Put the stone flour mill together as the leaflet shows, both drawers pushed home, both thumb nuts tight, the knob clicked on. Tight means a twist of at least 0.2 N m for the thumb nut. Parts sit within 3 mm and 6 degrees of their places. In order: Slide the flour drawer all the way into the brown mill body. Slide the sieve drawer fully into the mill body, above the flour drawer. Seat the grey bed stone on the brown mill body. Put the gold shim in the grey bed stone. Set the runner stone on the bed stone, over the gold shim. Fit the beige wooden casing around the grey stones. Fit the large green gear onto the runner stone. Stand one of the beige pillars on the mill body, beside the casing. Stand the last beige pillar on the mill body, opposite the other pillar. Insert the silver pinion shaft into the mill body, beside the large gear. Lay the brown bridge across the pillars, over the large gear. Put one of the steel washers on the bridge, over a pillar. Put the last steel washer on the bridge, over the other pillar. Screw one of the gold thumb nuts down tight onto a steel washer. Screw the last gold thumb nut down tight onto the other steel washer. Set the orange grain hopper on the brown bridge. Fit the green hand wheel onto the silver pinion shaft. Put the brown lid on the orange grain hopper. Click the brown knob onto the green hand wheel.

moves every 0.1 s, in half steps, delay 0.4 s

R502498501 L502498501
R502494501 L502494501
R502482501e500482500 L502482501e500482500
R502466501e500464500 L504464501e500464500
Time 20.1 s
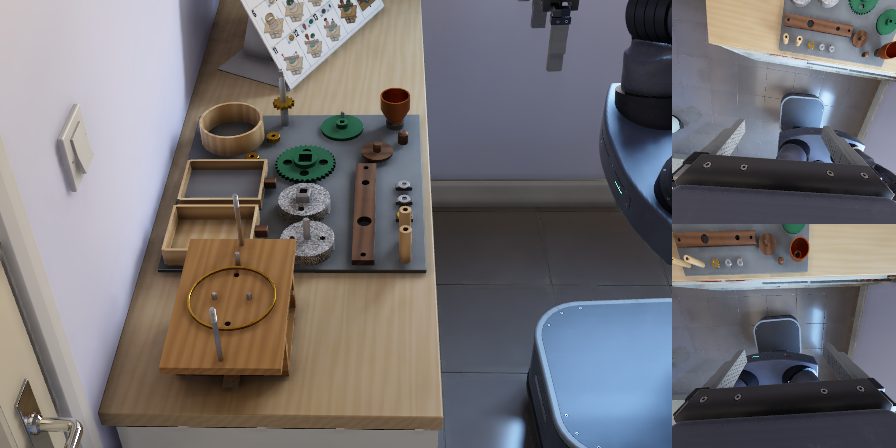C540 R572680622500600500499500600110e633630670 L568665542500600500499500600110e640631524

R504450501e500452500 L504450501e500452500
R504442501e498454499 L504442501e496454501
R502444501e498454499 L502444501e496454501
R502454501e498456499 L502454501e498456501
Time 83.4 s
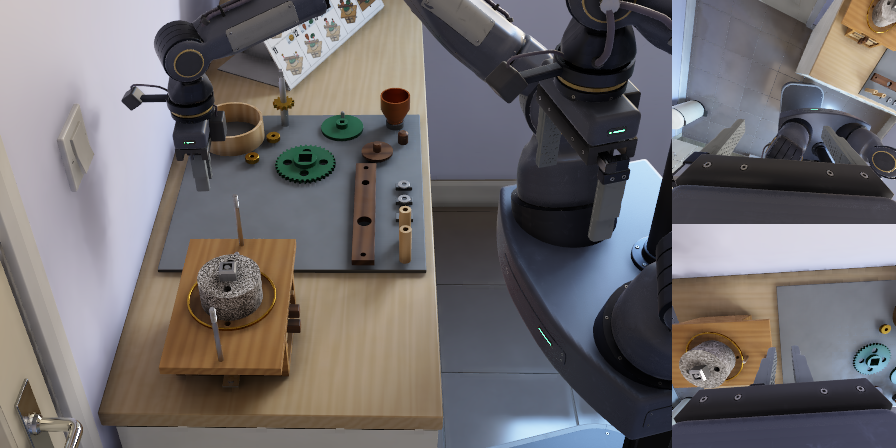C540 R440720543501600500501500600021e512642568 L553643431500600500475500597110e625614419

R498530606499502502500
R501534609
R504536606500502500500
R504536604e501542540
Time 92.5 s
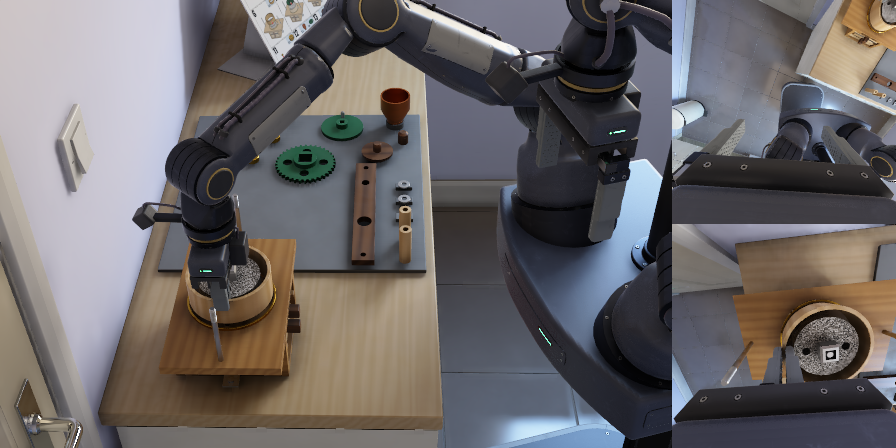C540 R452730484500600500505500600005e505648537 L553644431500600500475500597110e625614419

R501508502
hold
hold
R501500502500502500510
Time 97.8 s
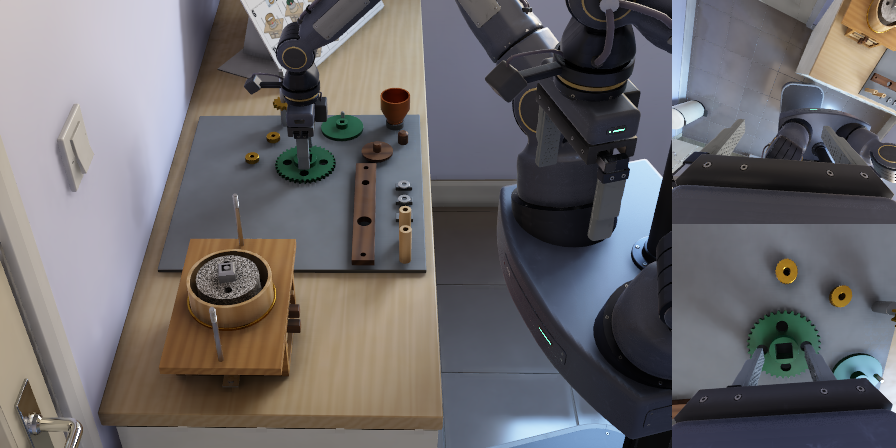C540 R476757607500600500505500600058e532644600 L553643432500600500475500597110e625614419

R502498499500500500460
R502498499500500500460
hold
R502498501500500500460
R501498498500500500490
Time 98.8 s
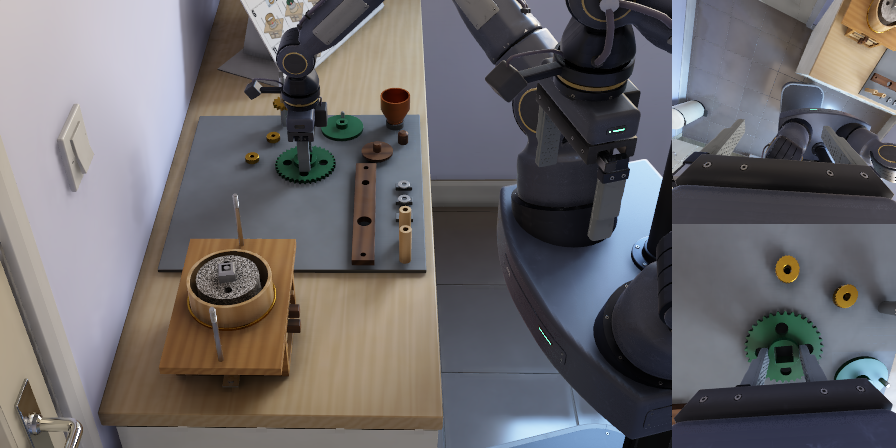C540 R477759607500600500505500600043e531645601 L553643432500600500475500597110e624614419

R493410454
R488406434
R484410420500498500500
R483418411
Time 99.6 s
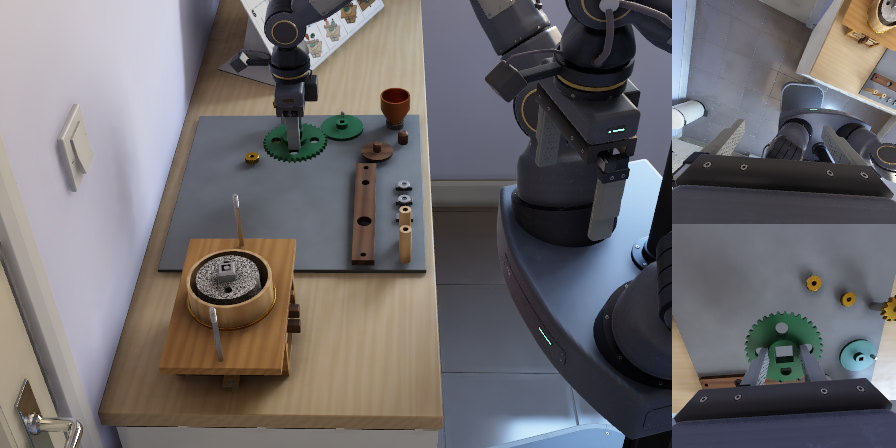C540 R473735592500600500504500600043e537632593 L553643432500600500475500597110e624614419

R480444398
R479446396498498501500
R480452394
R478456391500498500500
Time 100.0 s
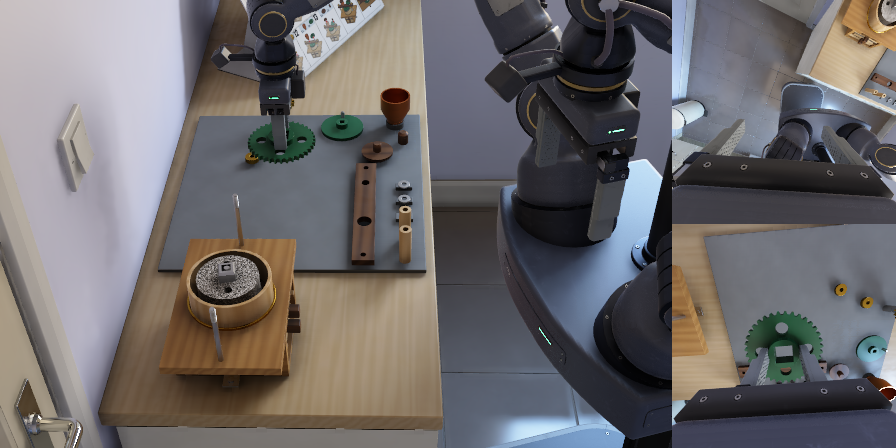C540 R469722572500600500503500600043e537627585 L553643432500600500475500597110e624614419

R477464389500498500500
R477470389
R478476387500498500500
R478486387500498500500e449526447
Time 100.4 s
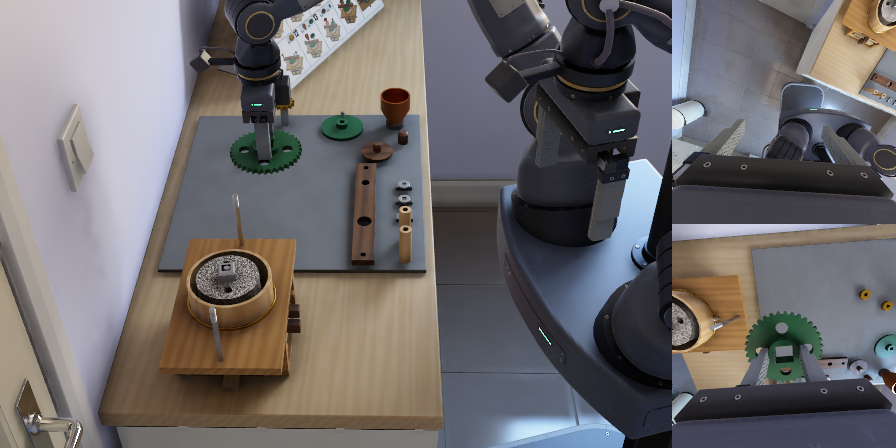C540 R464712551500600500502500600043e533626579 L553643432500600500475500597110e625614419

R478500387e446532444
R477514389499498502500
R478534398
R483552409499498502500
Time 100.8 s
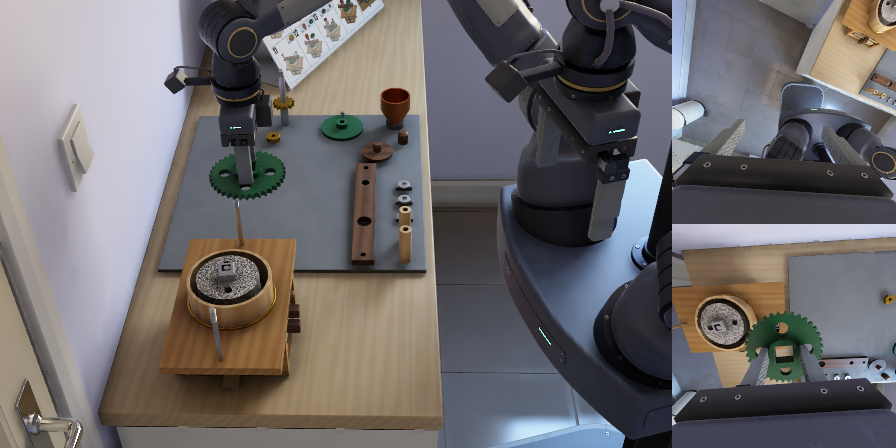C540 R460707531500600500501500600043e525628569 L553643431500600500475500597110e625614419

R488554436
R493546460
R498524485
R501508496
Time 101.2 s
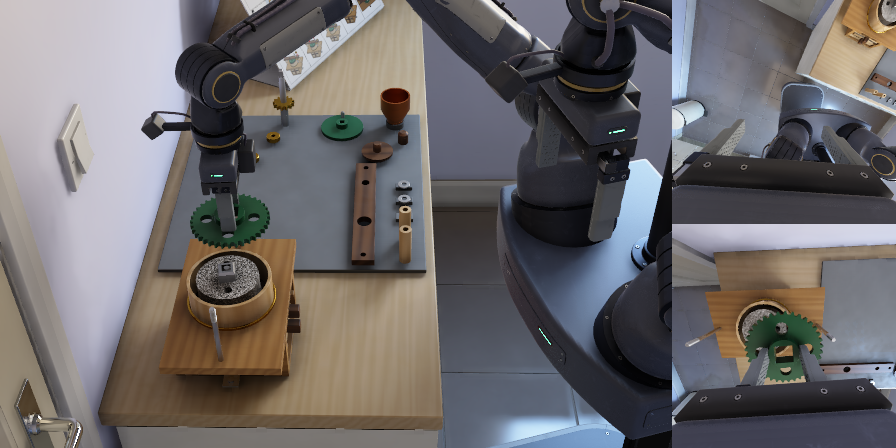C540 R455710508500600500500500600043e514635557 L553643431500600500475500597110e625614419

hold
hold
hold
hold
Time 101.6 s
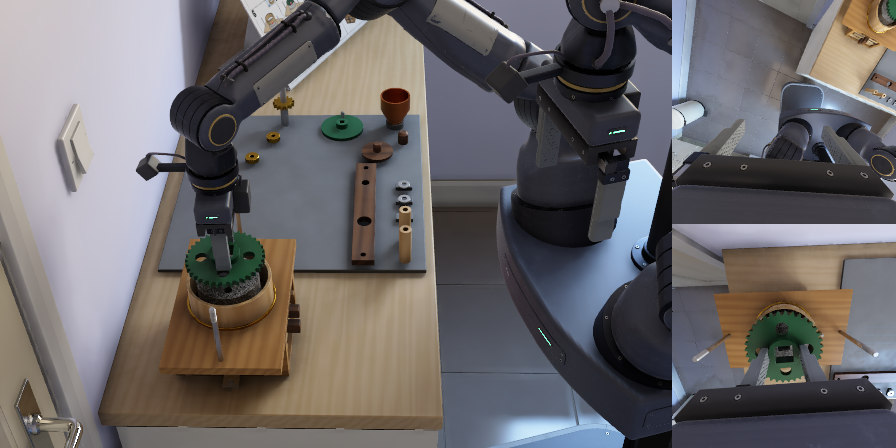C540 R453719498500600500499500600043e509640550 L553644431500600500475500597110e625614419

R501496502
hold
hold
R501498502
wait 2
R504500501
R504504501
R504508501501500498500
R502510501
R502508501
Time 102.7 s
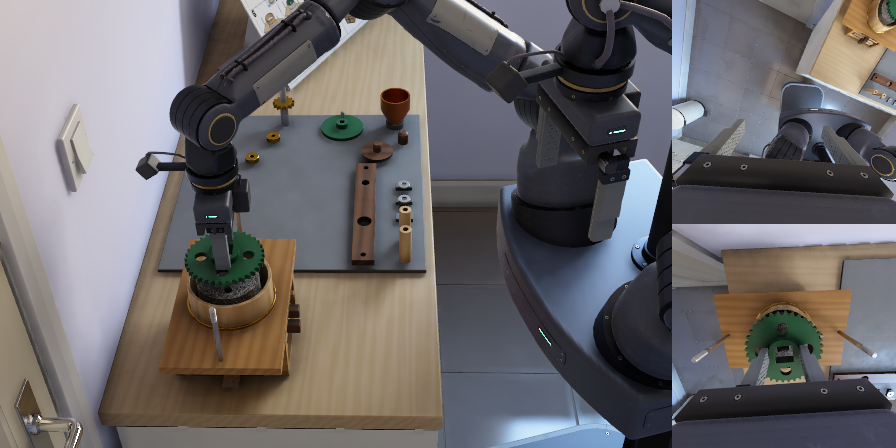C540 R452719499500600500499500600043e509641550 L553644431500600500475500597110e625614419

R502506501
R502506501
R502508501
R502508501
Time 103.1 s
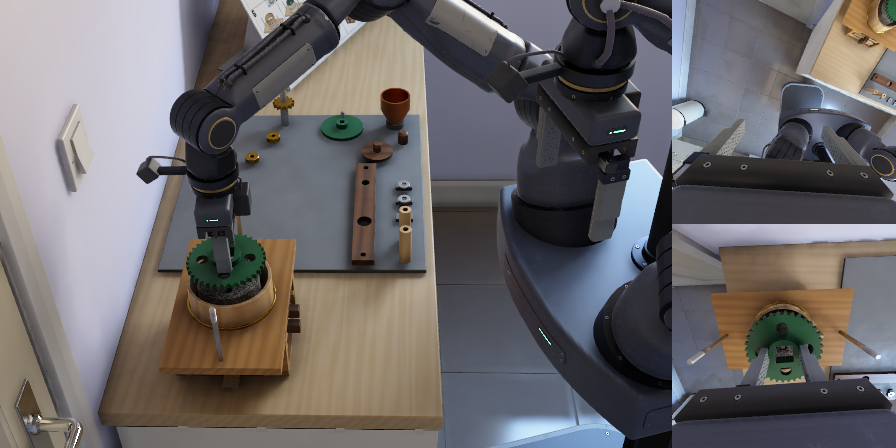C540 R453721499501600500499500600043e508641550 L553644431500600500475500597110e625614419

R504512501
R502498501
hold
hold
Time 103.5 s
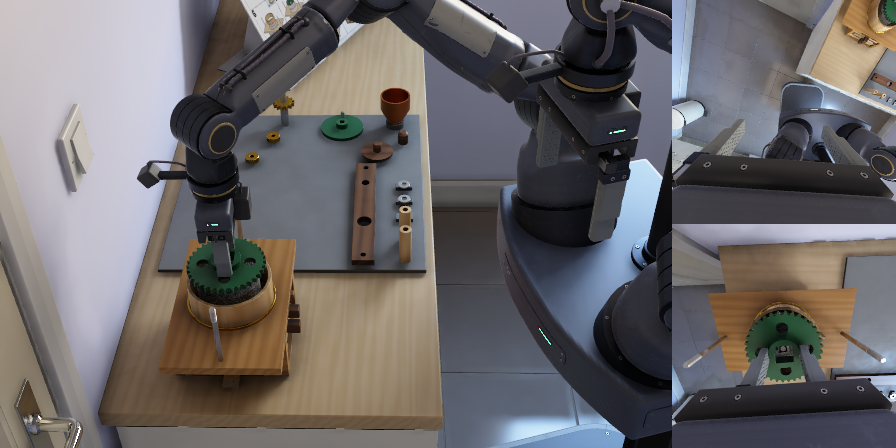C540 R453723498500600500499500600043e508642549 L553643431500600500475500597110e625614419

hold
hold
hold
R503484503
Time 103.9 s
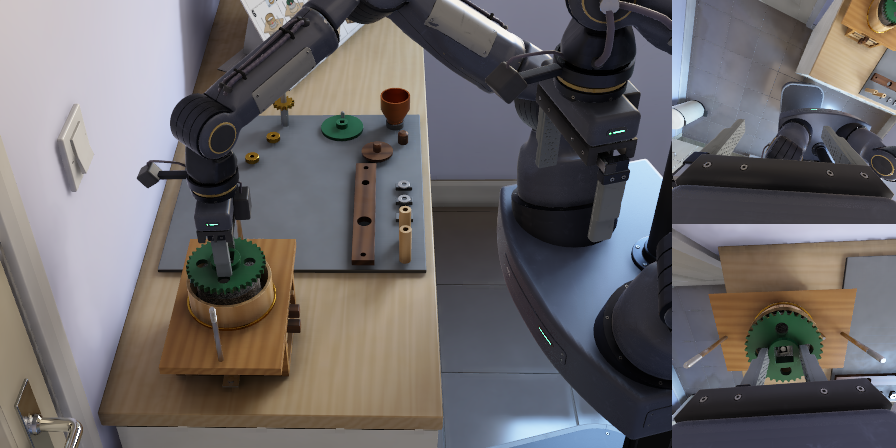C540 R452723498501600500499500600043e508642549 L553644431500600500475500597110e625614419

R504474501
R502476501
hold
R499496502
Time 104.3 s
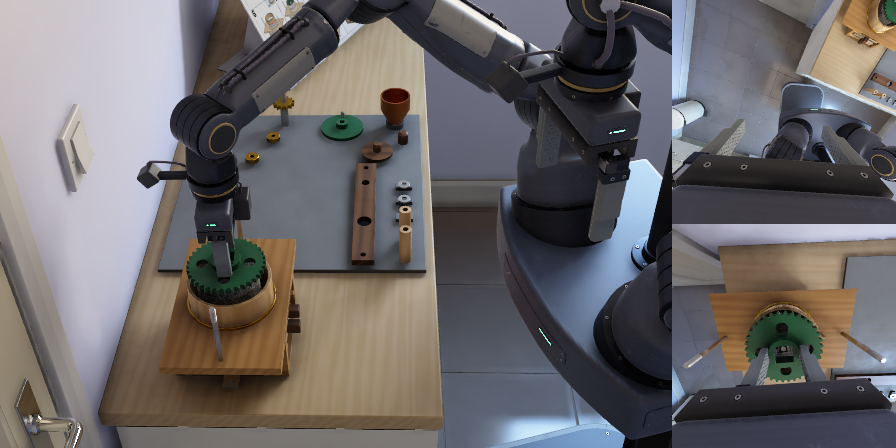C540 R453723498500600500499500600043e508642549 L553643431500600500475500597110e625614419

hold
R502498501
R504502501
R502506501
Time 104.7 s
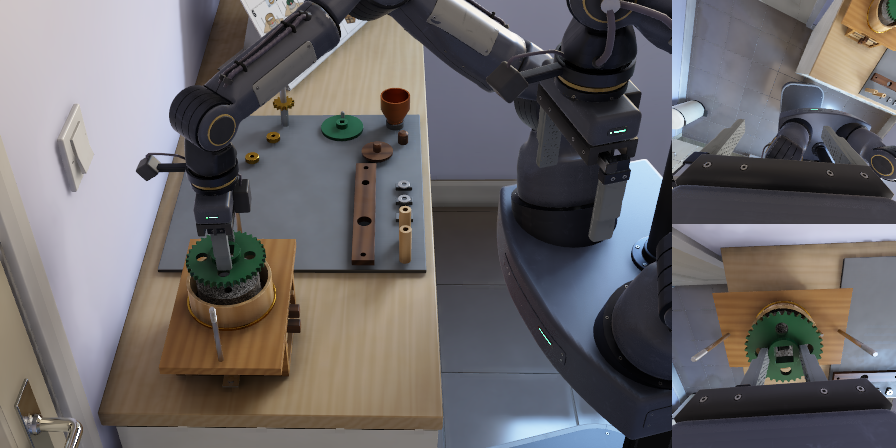C540 R453719498501600500499500600043e509641549 L553643431500600500475500597110e625614419

R501510502
R502510501
R502508501
R502506501
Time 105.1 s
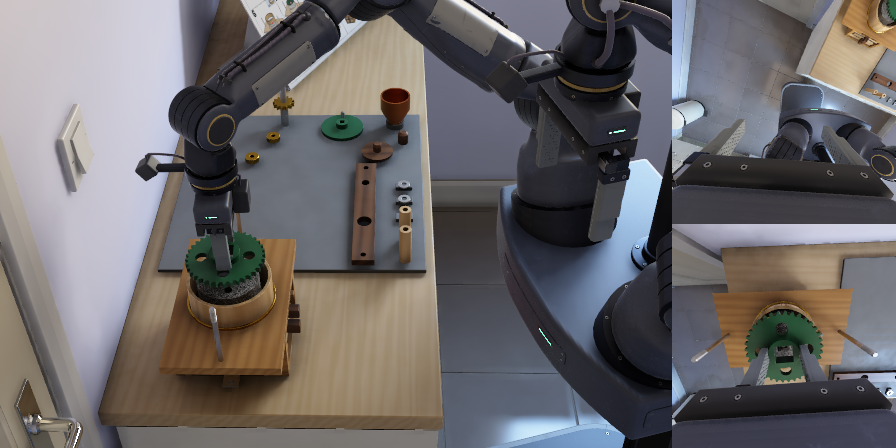C540 R453720498501600500499500600043e509641549 L553643431500600500475500597110e625614419

R502506501
R502506501
R504510501
R502498501
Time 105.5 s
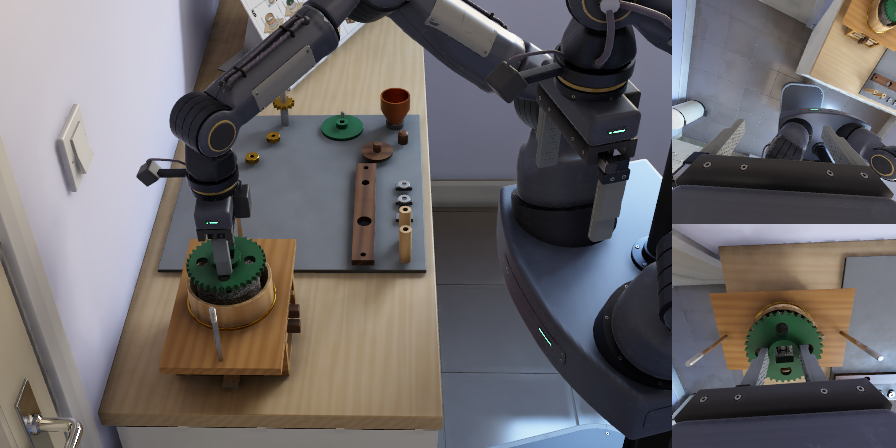C540 R453722499501600500499500600043e508641549 L553643431500600500475500597110e625614419

hold
hold
hold
hold
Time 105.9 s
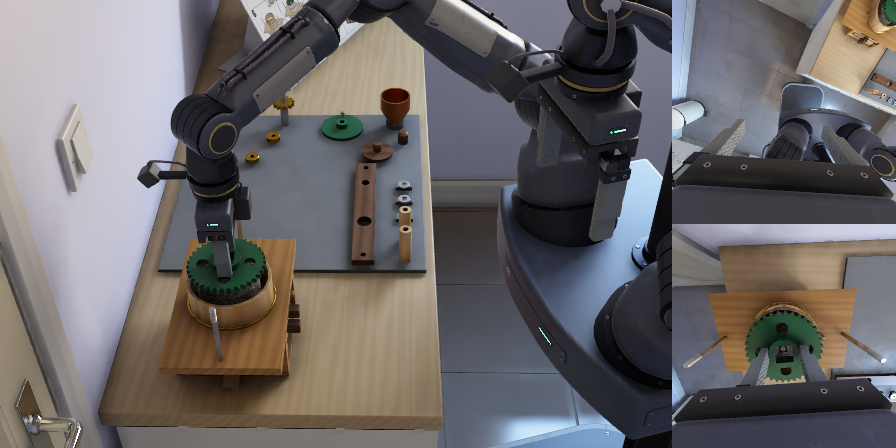C540 R453723498500600500499500600043e508642549 L553643431500600500475500597110e625614419

hold
R504496501
R504484501
R502474501
R500476500
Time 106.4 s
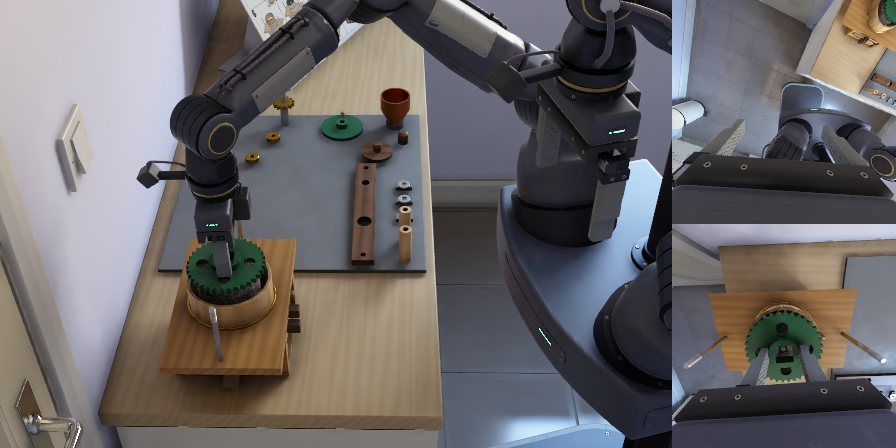C540 R453723498500600500499500600043e508642549 L553644431500600500475500597110e625614419

hold
hold
hold
R501500502
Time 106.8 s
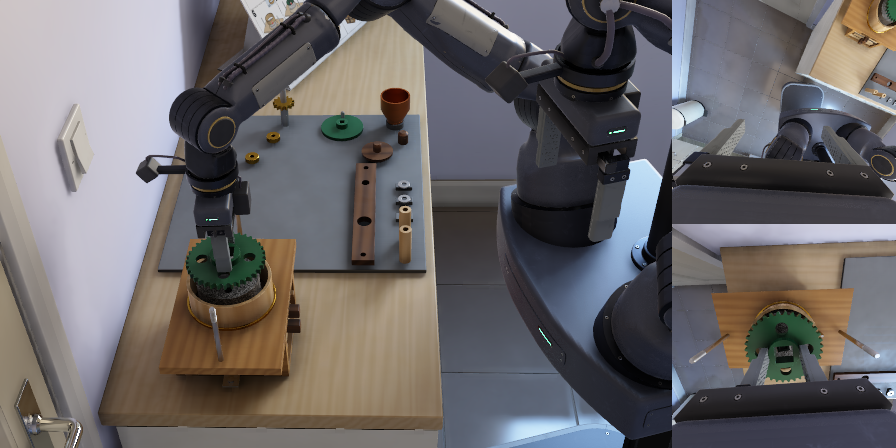C540 R453720498501600500499500600043e509641549 L553643431500600500475500597110e625614419

R504506501
R504510501498498499500
R504510501
R501508502
R502506501
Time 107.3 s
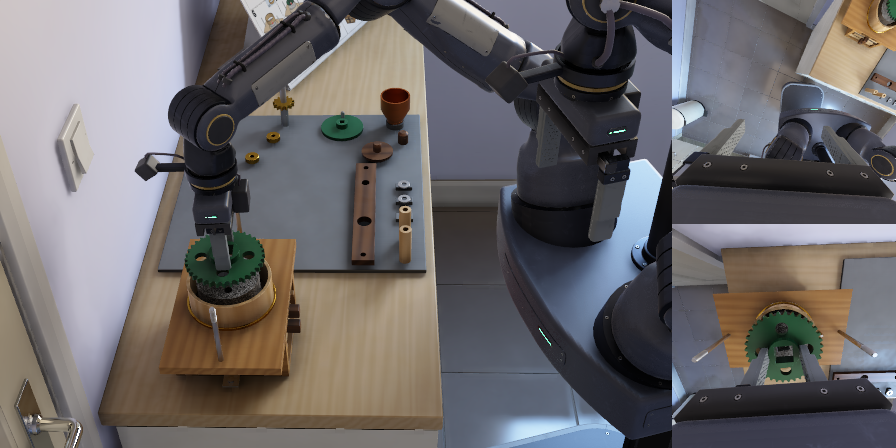C540 R453719498501600500499500600043e509640549 L553643431500600500475500597110e625614419

R502506501
R502506501
R502508501
R502512501
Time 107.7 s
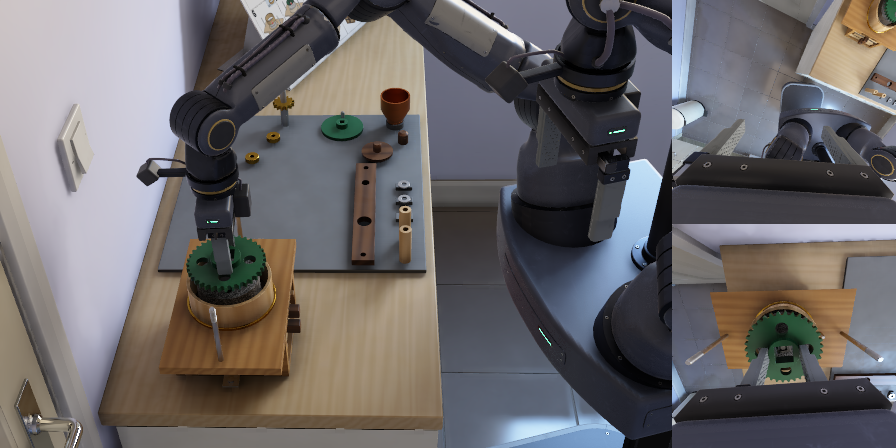C540 R453722499501600499498501600043e508641549 L553643431500600500475500597110e625614419

R502498501
hold
hold
hold
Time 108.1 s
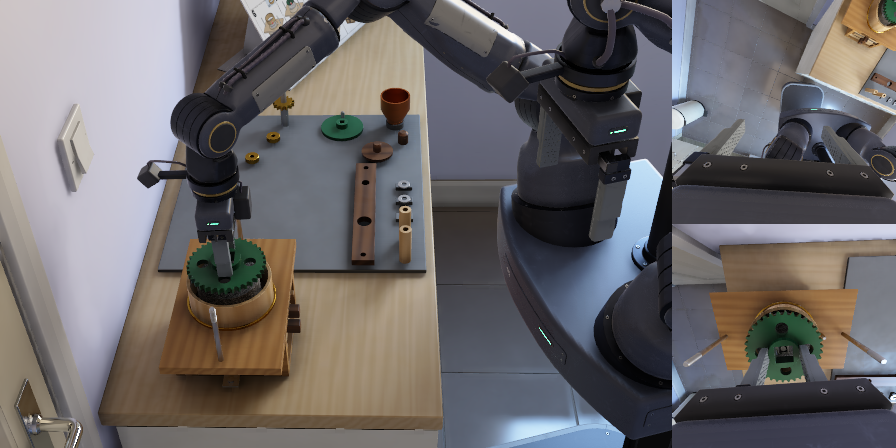C540 R453723498500600499498501600043e508642549 L553643431500600500475500597110e625614419

hold
hold
hold
R504496501
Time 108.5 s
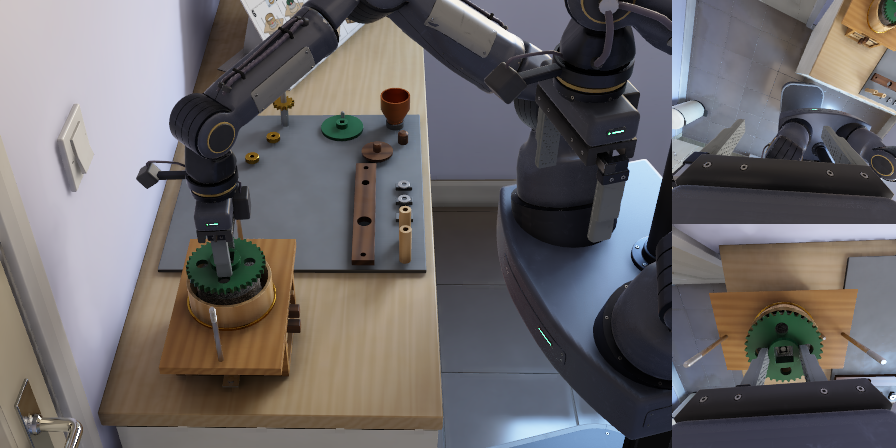C540 R453723498501600499498501600043e508642549 L553644431500600500475500597110e625614419

R504494501
R502492501500494500500
R500494500501488498500
R501496498502484499500
R501498498502486501500
R502500499500490500500
